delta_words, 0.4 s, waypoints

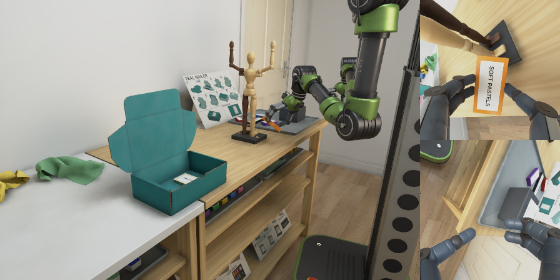R 642 338 1559, -60 79 12, -80 -61 2, 42, tips 0 -30 129, 12 29 131, -12 29 130. L 274 337 1218, -70 72 2, 68 65 33, 45, tips 0 31 144, 12 -31 146, -12 -31 146. Base. Camera 436, 0 32 95, 100 1 0

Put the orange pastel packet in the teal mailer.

R right 0 close 1t500500500i500501500m500500500 L left 63 up 37 near 73 tipnear 8 cw 25 tipleft 9 close 14t500486496i500514497m500514497 B500500500
